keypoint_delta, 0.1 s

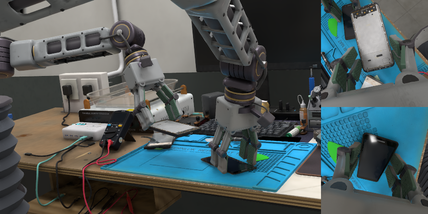R 127 336 959, -12 96 23, -90 -1 -43, 65. L -26 250 1072, 28 86 -43, -83 0 -55, 70. Camera 1112, -2 21 98, 99 11 0

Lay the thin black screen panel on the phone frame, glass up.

R507476499491501496508501505 L498500500510500506493499495
